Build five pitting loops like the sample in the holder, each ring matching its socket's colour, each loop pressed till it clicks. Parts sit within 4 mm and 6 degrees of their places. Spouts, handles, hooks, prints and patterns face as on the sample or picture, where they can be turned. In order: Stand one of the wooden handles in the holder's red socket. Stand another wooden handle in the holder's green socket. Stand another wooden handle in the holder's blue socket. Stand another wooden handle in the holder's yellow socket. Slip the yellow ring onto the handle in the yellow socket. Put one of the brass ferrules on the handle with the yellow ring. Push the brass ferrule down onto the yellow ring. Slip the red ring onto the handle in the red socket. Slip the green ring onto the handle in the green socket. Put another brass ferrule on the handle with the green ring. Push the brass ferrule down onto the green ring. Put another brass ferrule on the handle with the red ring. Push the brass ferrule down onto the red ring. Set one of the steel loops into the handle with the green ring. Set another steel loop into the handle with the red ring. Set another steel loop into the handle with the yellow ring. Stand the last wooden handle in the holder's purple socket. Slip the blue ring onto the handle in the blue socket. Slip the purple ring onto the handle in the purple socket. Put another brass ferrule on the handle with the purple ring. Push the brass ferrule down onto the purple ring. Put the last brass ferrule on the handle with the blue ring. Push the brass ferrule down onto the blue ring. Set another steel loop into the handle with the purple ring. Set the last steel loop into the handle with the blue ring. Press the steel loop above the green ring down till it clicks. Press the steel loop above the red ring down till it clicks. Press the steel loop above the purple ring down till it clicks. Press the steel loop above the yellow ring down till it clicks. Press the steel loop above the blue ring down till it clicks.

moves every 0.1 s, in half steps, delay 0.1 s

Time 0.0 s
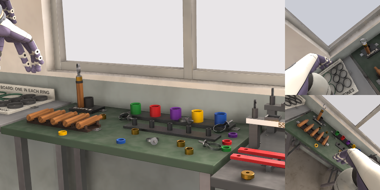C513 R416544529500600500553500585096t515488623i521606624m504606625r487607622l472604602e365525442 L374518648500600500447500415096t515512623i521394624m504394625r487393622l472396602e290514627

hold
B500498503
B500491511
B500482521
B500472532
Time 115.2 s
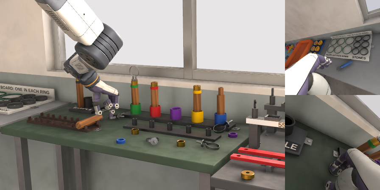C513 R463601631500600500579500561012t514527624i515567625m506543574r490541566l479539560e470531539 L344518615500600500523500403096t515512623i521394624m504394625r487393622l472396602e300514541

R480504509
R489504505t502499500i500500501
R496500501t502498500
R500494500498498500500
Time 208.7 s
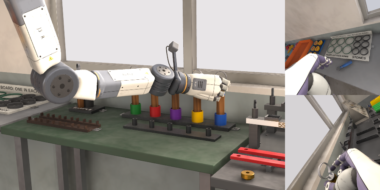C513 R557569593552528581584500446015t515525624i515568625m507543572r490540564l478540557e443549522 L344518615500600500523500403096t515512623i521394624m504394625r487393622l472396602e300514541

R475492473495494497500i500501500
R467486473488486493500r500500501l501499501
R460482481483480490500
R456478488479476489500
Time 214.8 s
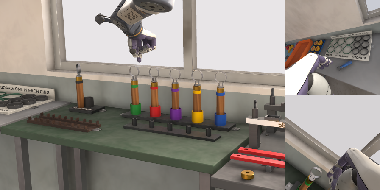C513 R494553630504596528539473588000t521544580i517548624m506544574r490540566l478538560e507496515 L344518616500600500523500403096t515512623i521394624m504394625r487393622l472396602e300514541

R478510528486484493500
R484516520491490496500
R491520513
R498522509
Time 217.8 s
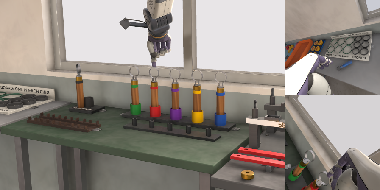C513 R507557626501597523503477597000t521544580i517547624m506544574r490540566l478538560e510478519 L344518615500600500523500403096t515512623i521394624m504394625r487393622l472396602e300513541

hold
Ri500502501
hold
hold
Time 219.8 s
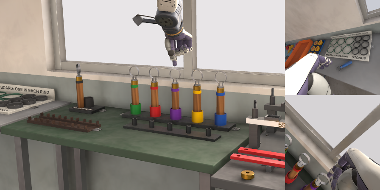C513 R524555614506598520528479594000t521544580i517548624m506544574r490540566l478538560e511463516 L344518615500600500523500403096t515512623i521394624m504394625r487393622l472396602e300514541

R502532501
R501542496
R501550496
R501552498
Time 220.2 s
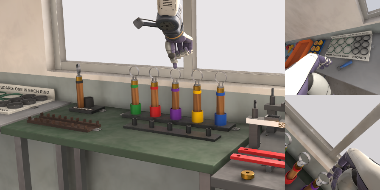C513 R524557615506597522528477593000t521544580i517547624m506544574r490540566l478538560e511466517 L343518615501600500523500403096t515512623i521394624m504394625r487393622l472396602e300513541

Ri500501500
hold
hold
Ri500501500
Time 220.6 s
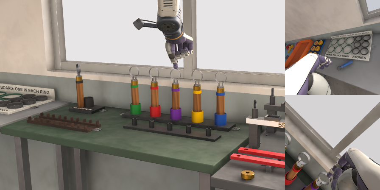C513 R524557615507597523529476593000t521544580i517547624m506544574r490540566l478538560e511467517 L343518615501600500523500403096t515512623i521394624m504394625r487393622l472396602e300514541

Ri500502501
Ri499503502
R501548498
R500528498i499503501
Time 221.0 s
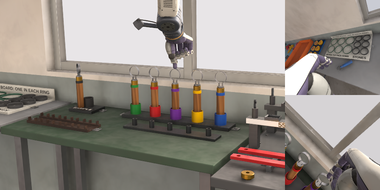C513 R524557615507597523529477593000t521544580i518545623m506544574r490540566l478538560e511467517 L343518614501600500523500403096t515512623i521394624m504394625r487393622l472396602e300514541

R498500500i499504501
R500476500
R506458499498496500500
R524456482500488500500i500503501
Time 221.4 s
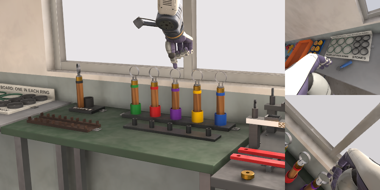C513 R524556615506598520528479594000t521544580i517547624m506544574r490540566l478538560e511464517 L344518616500600500523500403096t515512623i521394624m504394625r487393622l472396602e300514541

R548470461500478498500i500502501
R568490452500472498500i500501500
R571510455500472500500
R560526467499476502500
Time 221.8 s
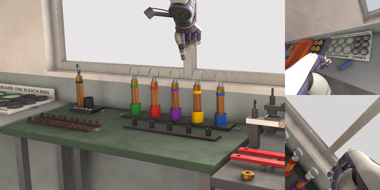C513 R532549609504598520516479596000t521544580i517548625m506544574r490540566l478538560e510456515 L344518615500600500523500403096t515512623i521394624m504394625r487393622l472396602e300514541

R537532476499482502500
R516528488500490500500
R504524499
R501524504
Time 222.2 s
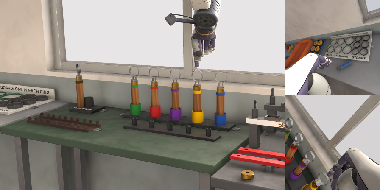C513 R541555603501598520504480598000t521544580i517548624m506544574r490540566l478538560e511460516 L344518616500600500523500403096t515512623i521394624m504394625r487393622l472396602e300514541

R503530503
R504536499i499503501
R503546495
R503548495
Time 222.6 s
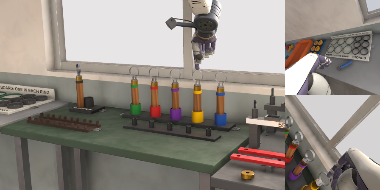C513 R541557604501598522504478597000t521544580i517547624m506544574r490540566l478538560e511464517 L344518615501600500523500403096t515512623i521394624m504394625r487393622l472396602e300513541

hold
hold
hold
hold
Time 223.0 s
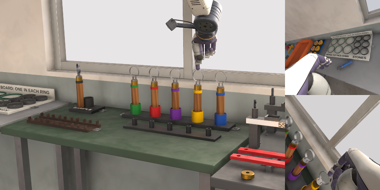C513 R542557604501597523504476597000t521544580i517552626m506544574r490540566l478538560e511465517 L343518615501600500523500403096t515512623i521394624m504394625r487393622l472396602e300514541

Ri500497499
R499540496i501496499
R498514499i501495499
R498488499
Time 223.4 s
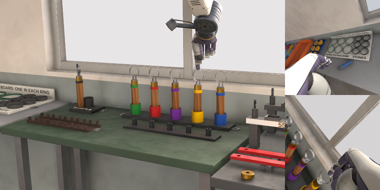C513 R541557604501597523504477597000t521544580i516554626m506544574r490540566l478538560e511465517 L343518615501600500523500403096t515512623i521394624m504394625r487393622l472396602e300514541

R501468498i501494498
R512454491i501495498
R534460471i500499500
R557478457
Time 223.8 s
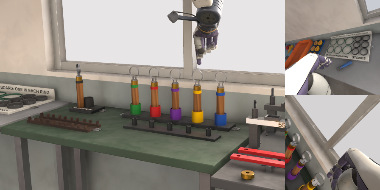C513 R543551603501598521503479598000t521544580i518546624m506544574r490540566l478538560e510459516 L344518616500600500523500403096t515512623i521394624m504394625r487393622l472396602e300514541

R571502453
R565520461
R547530472
R527530483
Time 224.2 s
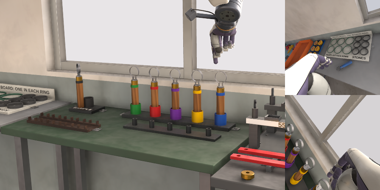C513 R556552594501598521503479598000t521544580i517548624m506544574r490540566l478538560e511460516 L344518616500600500523500403096t515512623i521394624m504394625r487393622l472396602e300514541

R509526494
R502524501
R503528503
R504532501
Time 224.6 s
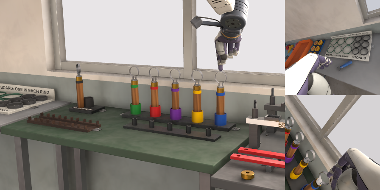C513 R558556593501598521503479598000t521544580i517547624m506544574r490540566l478538560e511466517 L344518615500600500523500403096t515512623i521394624m504394625r487393622l472396602e300514541

R503540497
R501548496
R500548498i500501500
hold
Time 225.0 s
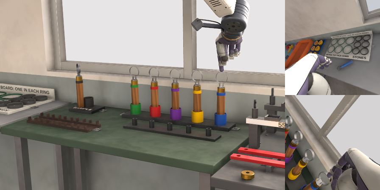C513 R559557593502597523504477597000t521544580i517547624m506544574r490540566l478538560e511469517 L343518615501600500523500403096t515512623i521394624m504394625r487393622l472396602e300513541

hold
R500548498i499504501
Ri499505502
Ri499506502
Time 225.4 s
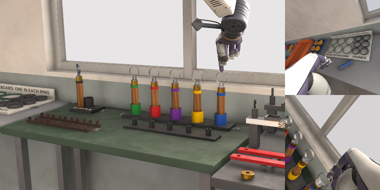C513 R559557593502597523504477597000t521544580i518545623m506544574r490540566l478538560e511470517 L343518615501600500523500403096t515512623i521394624m504394625r487393622l472396602e300514541

R498528499i499506502
R494500501
R494478500i500501500
R490462494496500501500i500499500
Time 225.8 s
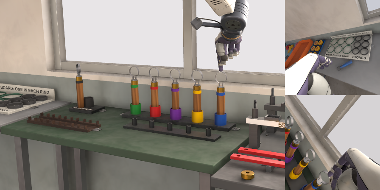C513 R558556593501598521503479598000t521544580i517551625m506544574r490540566l478538560e511468517 L344518615500600500523500403096t515512623i521394624m504394625r487393622l472396602e300514541

R471458476496502499500i500499500
R446468456494502500500i500499500
R429486439490504500500i500497499e489416474
R425500430488504501500
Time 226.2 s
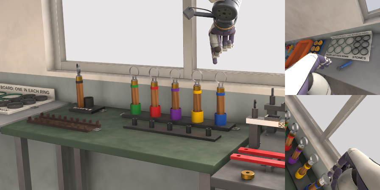C513 R551550588501598518505482598000t521544580i517550625m506544574r490540566l478538560e510454514 L344518615500600500523500403096t515512623i521394624m504394625r487393622l472396602e300513541

R422510429488504501500
R421510429488504503500i500499500
R418510428488504503500
R420510427488506501500i500501500
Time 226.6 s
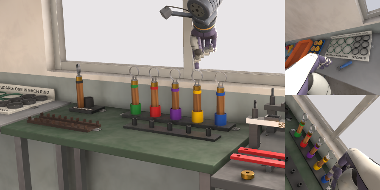C513 R535551573501600509508490599000t521544580i517548624m506544574r490540566l478538560e508442505 L344518616500600500523500403096t515512623i521394624m504394625r487393622l472396602e300514541

R423512433488504501500
R432512441488504503500i500501500
R444510450490502502500i500502501
R455508460494502501500t500501500i500502501
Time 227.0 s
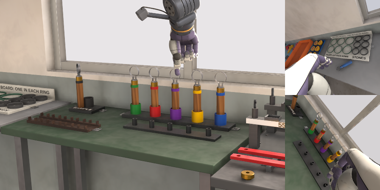C513 R521553560500600502512498599000t521543580i518545624m506544574r490540566l478538560e508440489 L344518615500600500523500403096t515512623i521394624m504394625r487393622l472396602e300514541

R471506474
R485502489
R498502499498500500500
hold
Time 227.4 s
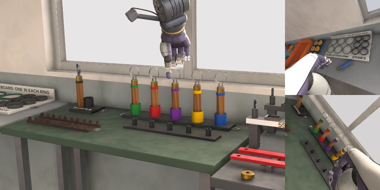C513 R516554555500600500512500599000t521544580i518547624m506544574r490540566l478538560e507444477 L344518615500600500523500403096t515512623i521394624m504394625r487393622l472396602e300514541

hold
Ri499502501
Rt500500511i498512503m500500506r500499502
Rt498488533i499532504m499505525r500499518l501498508
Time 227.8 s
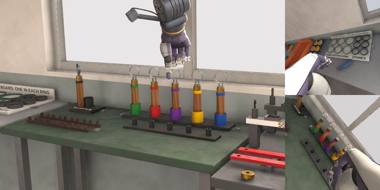C513 R516554555500600500512500599000t521544581i517548625m506544575r490540566l478538560e507444478 L344518616500600500523500403096t515512623i521394624m504394625r487393622l472396602e300514541

Rt495461542i502547501m498529544r498516544l500504532
Rt495449530i504544497m499552541r498548552l496533547
Rt496456510i503531495m501551523r498565534l496566532
Ri503517496m499532507r500545511l496556511
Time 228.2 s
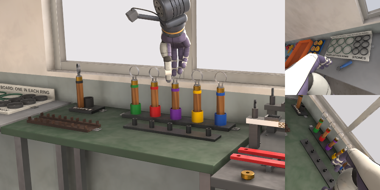C513 R516554555500600500512500599069t516503625i519594627m505581623r488569620l478555603e507444478 L344518616500600500523500403096t515512623i521394624m504394625r487393622l472396602e300514541

Rt500491498m499517500r500524498l496530496
Rm499508500r500509498l499510496
Rl499506497
hold
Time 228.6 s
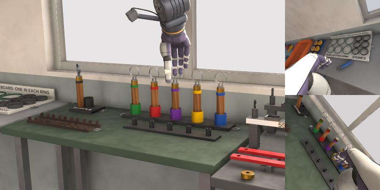C513 R516554555500600500512500599096t515488623i521606624m504606625r488606622l473601604e507444478 L344518615500600500523500403096t515512623i521394624m504394625r487393622l472396602e300514541

hold
hold
hold
hold
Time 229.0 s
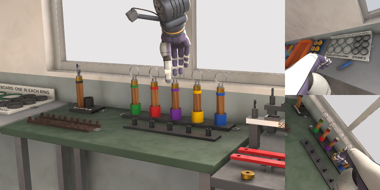C513 R516554555500600500512500599096t515488623i521606624m504606625r488607621l472604602e507444478 L344518615500600500523500403096t515512623i521394624m504394625r487393622l472396602e300514541

hold
hold
hold
hold
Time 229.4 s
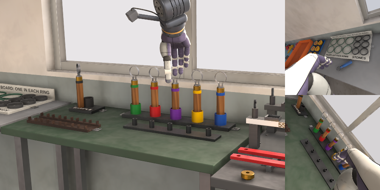C513 R516554555500600500512500599096t515488623i521606624m504606625r488607621l472604602e507444478 L344518615500600500523500403096t515512623i521394624m504394625r487393622l472396602e300514541

hold
hold
hold
hold
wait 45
done
